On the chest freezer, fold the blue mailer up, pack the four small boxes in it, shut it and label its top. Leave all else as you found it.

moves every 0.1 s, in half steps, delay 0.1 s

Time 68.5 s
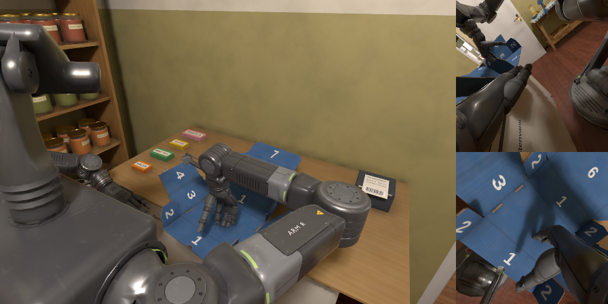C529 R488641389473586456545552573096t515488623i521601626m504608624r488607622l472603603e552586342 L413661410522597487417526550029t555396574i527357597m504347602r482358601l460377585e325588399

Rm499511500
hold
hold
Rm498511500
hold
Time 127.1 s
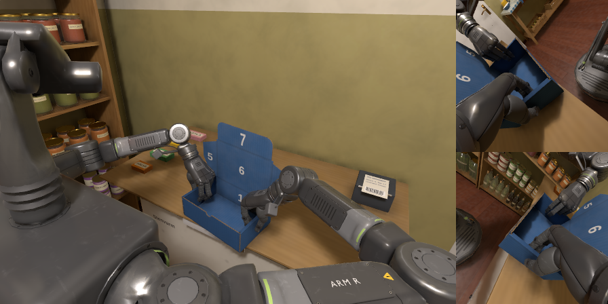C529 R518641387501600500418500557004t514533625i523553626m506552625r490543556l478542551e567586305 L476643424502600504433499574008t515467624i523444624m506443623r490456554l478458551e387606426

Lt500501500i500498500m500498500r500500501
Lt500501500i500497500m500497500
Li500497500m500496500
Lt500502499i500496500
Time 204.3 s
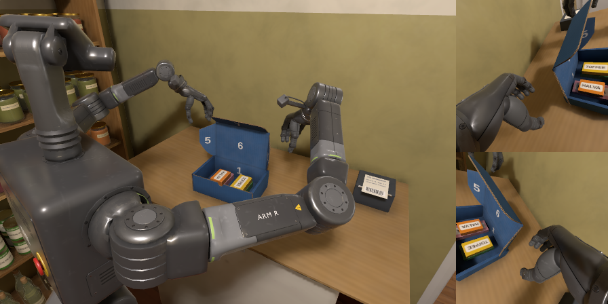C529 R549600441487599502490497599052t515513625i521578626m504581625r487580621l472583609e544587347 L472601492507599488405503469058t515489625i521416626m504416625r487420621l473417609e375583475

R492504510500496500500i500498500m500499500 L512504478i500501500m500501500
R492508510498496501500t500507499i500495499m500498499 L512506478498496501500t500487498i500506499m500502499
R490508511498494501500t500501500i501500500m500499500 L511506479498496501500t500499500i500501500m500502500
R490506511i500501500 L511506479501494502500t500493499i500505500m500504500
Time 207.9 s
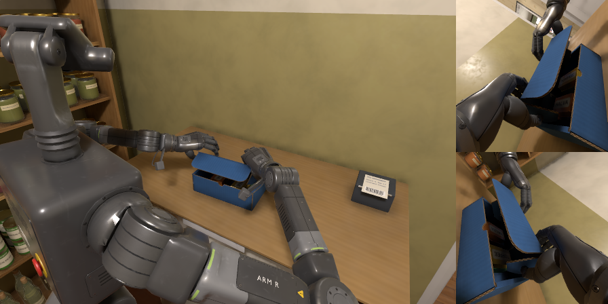C529 R520622435505575566451444567046t516516624i521578625m504577625r487578621l473581609e541618313 L482622455552575541417555504046t516483625i521422625m504422625r487422621l473420609e365606469

Lt501498499
Rt499502501
L498504504490498495500
Ri501498501 L494508513473496486500
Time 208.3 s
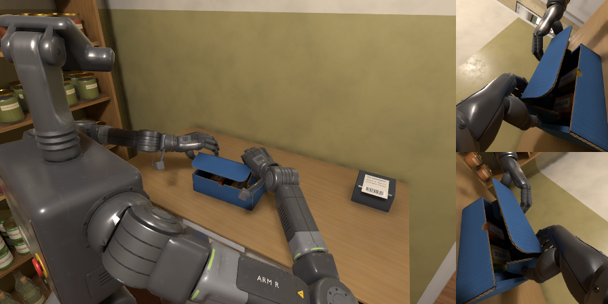C529 R520622435505575566451444567047t515516624i521578625m504577625r487578621l473581609e541618313 L482622455552575541417555504047t515484624i521422625m504422625r487422621l473420609e365606469

L488514519464492480500
L486516518465490475500t501498500
R507490493t501502499 L487516513477486467500
R518476484 L487514506488484458500e467572455
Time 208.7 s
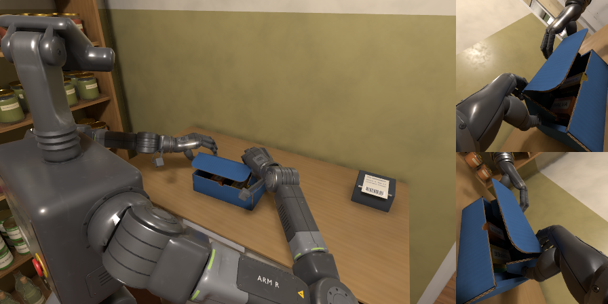C529 R520622435505575566451444567047t514516625i521578626m504577625r487578621l473581609e541618313 L481624457559576528424564489046t515483624i521422625m504422625r487422621l473420609e359610466

R518460472496506505500 L489510502495486465500t501500500e476566458
R505450466489518512500 L493506497498492482500e489538474
R488446465479534520500t500499500i499501500 Lt501502501i500502500
R476442465472546527500e509482518 Lt501504501i500503500
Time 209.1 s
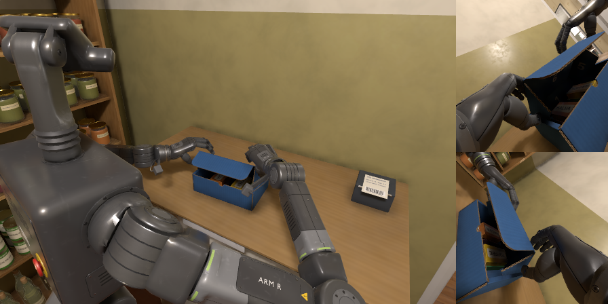C529 R523616430505577563456445571044t515518624i522576626m504577625r487578621l473581609e543614310 L479626459571564529440577479044t515480624i521421625m504422625r487422621l473420609e354620459

R462454474471548530500t500498500
R445468487473546529500 Lt501505501
R425490504479538523500 Lt501506501i500504500
R409508517483530518500 Lt502507501
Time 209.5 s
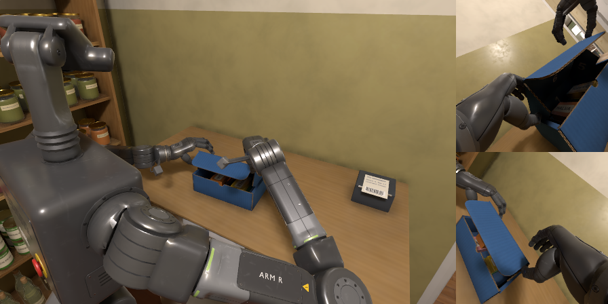C529 R516608424507588546490455588046t514516624i521577626m504577625r487578621l473581609e544611317 L479626458571564529440577478044t515480624i521421626m504422625r487422621l473420609e354621459

R407520525485522514500t505505501
R422520525489516512500t507509501 Lt503504500
R448512518494510509500t510513501 Lt504501500
R468508508t518517502 Lt504499499
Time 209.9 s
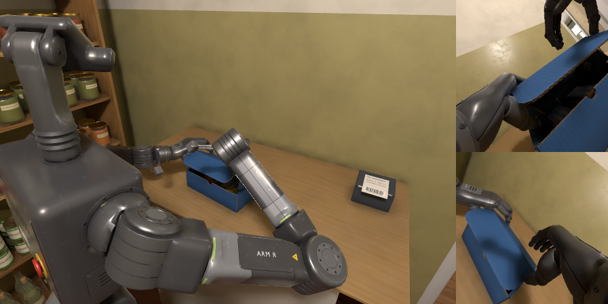C529 R501610427506593536509464593057t500505623i521577626m504577625r487578621l473581609e541614336 L479626459571564529440577478051t514488625i521423626m504422625r487422621l473420609e353621459

Rt525520502 Lt502495500i500503500m500501500r500505500l500505500
Rt529523501 Lt502490499i500505499m500502499r500507500l500506500
Rt531525500 Lt502485499i500507499m500503500
Rt534527499 L505496490501494502500t502489499i500506499
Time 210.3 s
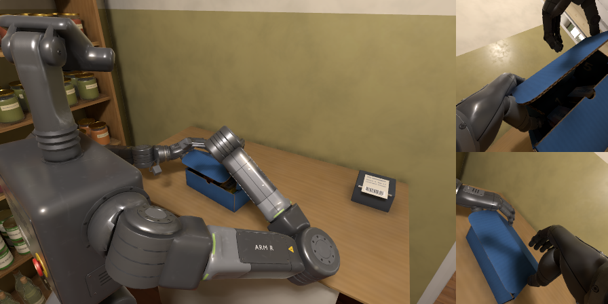C529 R499611428506594534511466593057t496505622i521577626m504577625r487578621l473581609e540614339 L478626460573563528440578479049t514488624i521423626m504423625r487426621l473424609e352620459

Rt533529498 Li500506499m500503500r500502500l500503500
Rt534531497 Lt501497500r500502500l500503500
Rt535533496 Lt501498500i500505500m500501500
Rt535534495 Lt501499500i501504500
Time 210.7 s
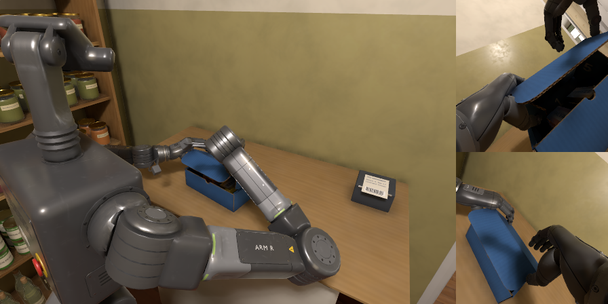C529 R499611427507594533511466594055t499507622i521577626m504577625r487578621l473581609e541613339 L478626460573563527441578479041t514481624i520424625m504426625r488429621l473428609e351620458

R482506509t535536494 Lt501501500i501503500m500499500
R475510516504506507500t535537493
R467514523504512507500t535537492 Lt502501500
R459518528506516506500t536538492 L510496486502492503500m500499500
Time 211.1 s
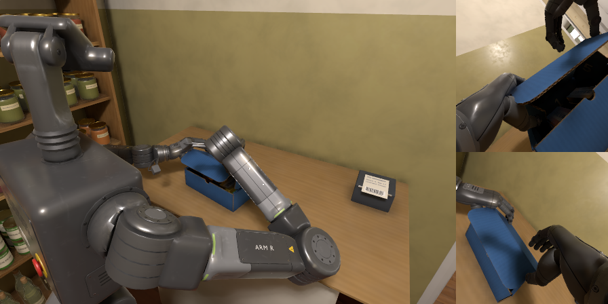C529 R499611427508594533512467594055t501508623i521577626m504577625r487578621l473581609e540613340 L478626460573563527441578480044t513484624i521424626m504426625r488430621l473428609e351620458

R454520529506516506500t537538492 Li500503500
R453520530507516507500t538539493
R451518531508518509500
R505498497500498500500t545539495r500499500l500499500 L502498496500500500500
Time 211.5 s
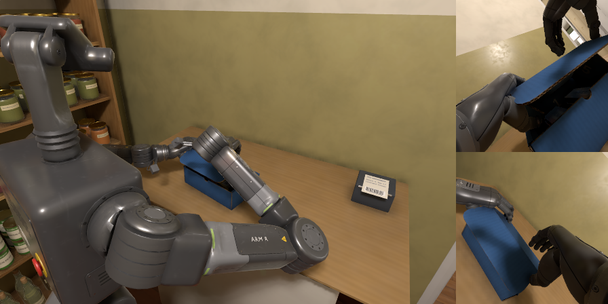C529 R496613430512594531521467592055t491507620i521577626m504577625r487578621l473581609e537615348 L477627461574562526441578480047t512486624i520423626m504425625r488430621l473428609e349619458

Rt548538496
hold
Rt529527491 L512496485
Rt527521493
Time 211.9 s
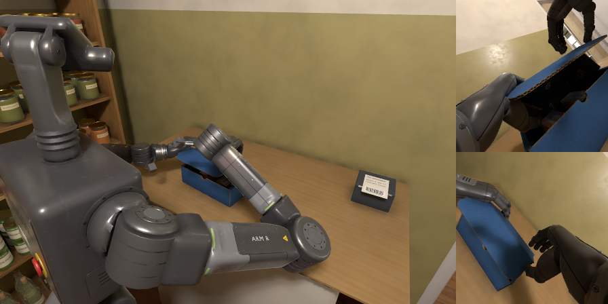C529 R498612429515595529519468593041t509522623i521577626m504577625r487578621l472580609e538613347 L476627462577561521442579483047t513486624i520422626m504425625r488430621l473428609e347619457

R485506507t527519494 L508496490501492506500t501499500i501503499
R493502500t527517494 L508494490506498513500i500501500
R499494494t527516495 L507492493507506519500t500501500i500499500r500499500l500499500
R496482490t525513496 L505492497508510524500i500499500m500498500r500498500l500498500
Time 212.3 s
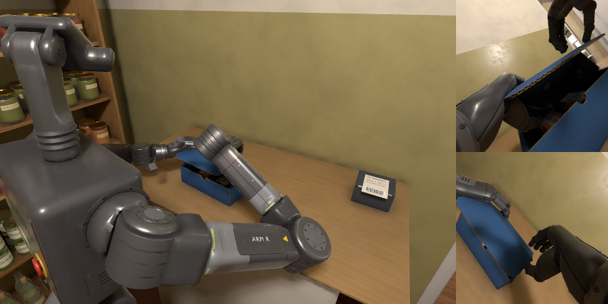C529 R498611428514594530520468593037t513526623i521577626m504577625r487578621l472580609e539613346 L476627463576562522441579483047t513486624i520422626m504425625r488430621l473428609e347618458

R487470491t522510496 L503492498507512526500t500502500i500499500m500497500r500497500l500497500
R476466499503500505500t518508497 L502494499509512525500t500502500i500499500m500496500r500497500l500497500
R465468508504502507500t516507497 L502496499509512525500t500505500i500495500m500493500r500493500l500493500
R450484522505504508500t512507497 L503498501509512525500t502510500i500490499m500489500r500486501l500483499
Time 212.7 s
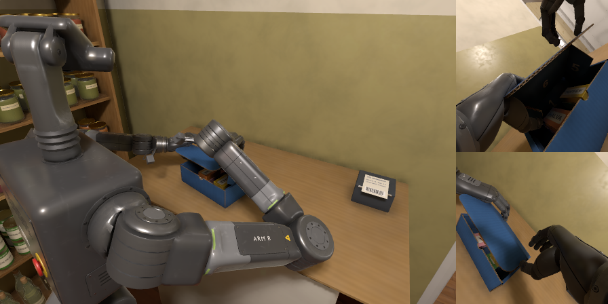C529 R498607426513594530520467592038t523524624i521577626m504577625r487578621l472580609e539611347 L476625463569570516430571493054t513489624i520418626m504422625r487427621l472426609e347605463

R440500535506506510500t514508497 L503496501509512525500t503510500i501491499m500490500r500485500l500484499
R432510542508508509500t514513497 L505496497509514522500t503508500i501495499r500489500
R432516545508508509500t518517497 L506494494509514522500t503504500i501500500
R435522543t522522497 L505490490510514524500t503501500i500502500r500498500l500501500
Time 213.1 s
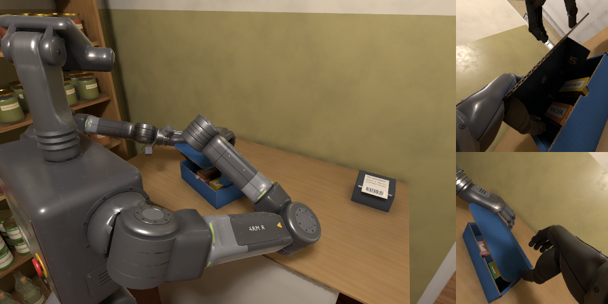C529 R490605431511594532525466591053t511509624i521577626m504577625r487578621l472580609e535611357 L474626466562578510421562504076t514501624i521408625m504411625r487412622l472408608e349591467

R443524540507504507500t526528498 L508490486511512526500t502498501i500504501r500501500
R458520531t531534498 L509490480511512526500t501491501i501508501m500503500r500505500l500505501
R472512522507502507500t537540498 L510494478511510529500t501485501i501513502m500506500
R483506518t540543498 L506492480510508527500t502479500i502518502m501510500r500502500
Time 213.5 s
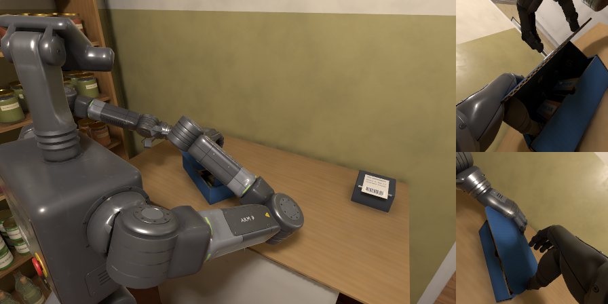C529 R481608436511594532527466590066t495496621i521577626m504577625r487578621l472580609e529612365 L474625468556582506418555515082t514501624i519401624m503406625r487412622l472410608e355572469

Rt541545497 L506492480509504522500t502477499i502522502m502513500r501503500
Rt541547495 L509490480t501485499i503521502m502513500r501503500
Rt540548494 Lt500495500i503518502m503511500r501502500
Rt540550493 Lt499502501i503516503m503510501
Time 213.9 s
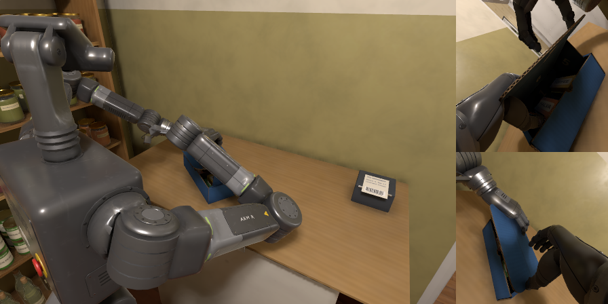C529 R480608436510594531527467591066t498496622i521577626m504577625r487578621l472580609e528612366 L473625468552585505416550520067t516485624i517400623m501404624r487411622l472413609e361557468

Rt539549492 Lt499505501i504515503m502509501r501501500
Lt500505500i503514502m502509501
Lt501504500r500501500
Lt501497500i503517503m502511501
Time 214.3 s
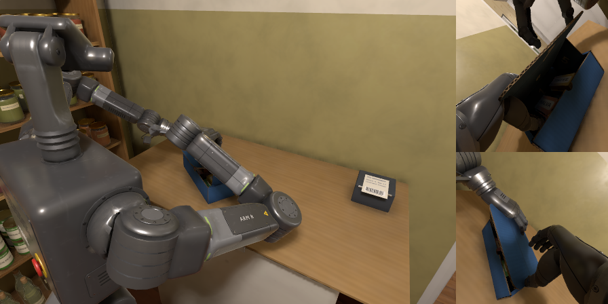C529 R480608436510595531527468591062t500500622i521577626m504577625r487578621l472580609e528612366 L472626469551586506415549519077t514492625i518397623m502402624r487410621l472413609e362556468

Lt501490500i503520503m502513501r500502500
Lt502487500i502521503
hold
Lt501495500i501517502
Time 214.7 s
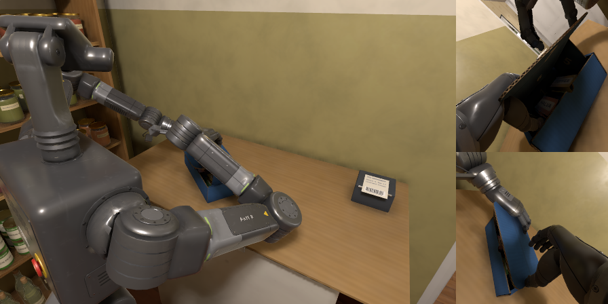C529 R480609436510595530527468591063t500500622i521577626m504577625r487578621l472580609e528612366 L474623470550586507415548521073t514489624i519400624m503404625r487410621l472413609e364553467

Lt501501500i501513501m500508500r500502500
R501498497500500500500 L497504499500500500500t502503501i501508501m500505500e492518505
Re497494507 L479536501e483530511
Ri502495500e494494513 Lr500501500e471552521
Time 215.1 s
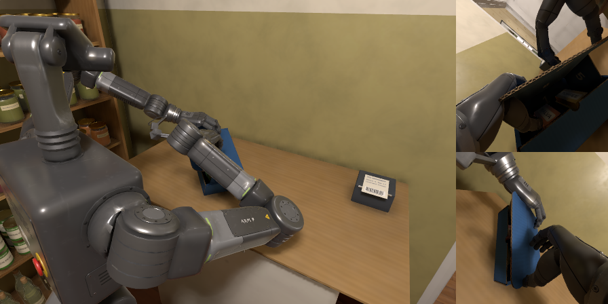C529 R481610435511594533526465590065t512500624i519581625m504577625r487578621l472580609e529613364 L483607468555583509418551528064t513493624i521414625m504414625r487412621l472413609e370542463

R493498511t515542489i503492500e491498515 Le453574530
Rt512542490i503492500e491498515 Lr500501500
R493490511t504532495i504497500r500499500l500499500 Lt502502500i500496500m500497500r500497500l500497500e454572529
Rt494528498i503496500m500497500r500497500l500497500e493498519 Lt503502500l500495499e449582532
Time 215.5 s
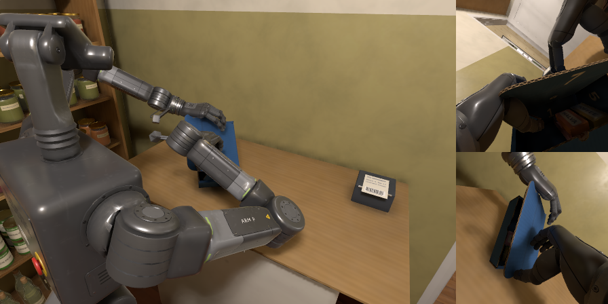C529 R482611434513594531525466591061t526503624i518581625m504577625r487578621l472580609e529613363 L486601465558581506423553534066t513495625i521414626m504413625r487413621l472413609e373539462

R500490507t492533496i503491499m500494498 L437626528490472514500
R507492503496498505500t495543493i503487499m500492498 L439628526488468507500i500499499
R512496500495496503500t502547491i503485498m500493498 L452610521492468503500t504497500
R513496499t511544491 L483548499499478491500t504497500
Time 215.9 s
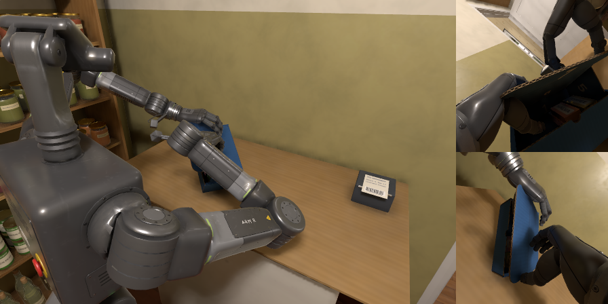C529 R483611434513594531526467591053t506505623i520575625m504572624r487575621l472577609e530613363 L481612467555583505419553525073t513498624i521410626m504410625r487410621l473411609e368547465

R514498496498496501500t513538494i501494499m501500500 L480544503501478497500
R514498496498496501500t514530497i501498500m500503501 L479544504501480497500t501495501
R516498495498496501500t515518500i500506501m500505502 L484534501500478493500
R517500494498496501500t512505502i500507502 L495514496501478487500t501496501
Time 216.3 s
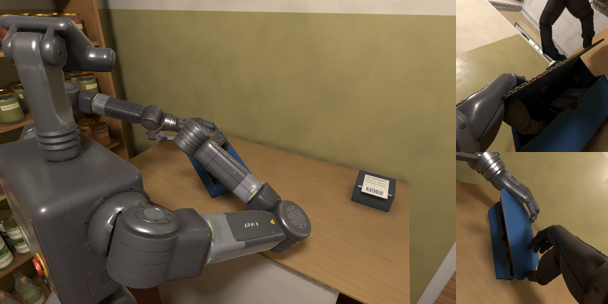C529 R486611432513595529525468592039t500514622i521568624m504569623r487575621l472577609e532613359 L480615467561579507421560515073t516498624i521410625m504410625r487410621l473411609e356575470

R521502489t514502502i500506501m500506501r500503500l500503500 L502502492501476483500t500495501
R520504487498496501500t515502501 L504500491501478483500t500495500
R514504492t516503500l500502500
R504502495500498500500t514504500
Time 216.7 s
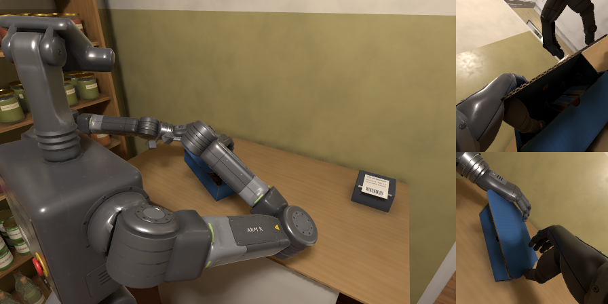C529 R490611431513595528523469592046t508515624i521576625m504575625r487576621l472578609e535614355 L479618467566574511425566504071t515497624i521410625m504410625r487410621l473411609e351597467

Rt512505500
Rt512506500
R499498498500500500500 L501498497500500500500
Rt511507499
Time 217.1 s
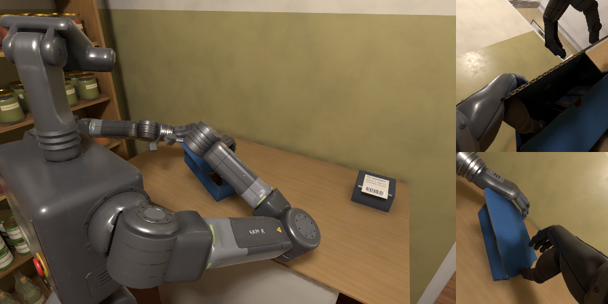C529 R492611430513595528522469593048t514514624i521577625m504577625r487578621l472579609e535614354 L479618467568572514428569502070t515496624i521410625m504410625r487410621l473411609e351600466

R499498498t510507499 L501496497t501497501
Rt508507499 L501494494t500497501
hold
L499500491
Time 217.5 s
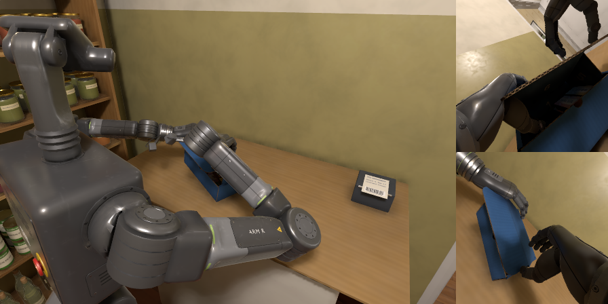C529 R492611430514595528523469593046t517516624i521577625m504577625r487578621l472579609e535613353 L479619467569572512428569502071t515497624i521410625m504410625r487410621l473411609e351599466

R494502506504500502500t507507499 L487522482502494503500
R494504509507500503500t506507499 L474544474500490504500
R502506503 L480542472497486499500
R516508495503496501500t508511499 L497522476496482490500
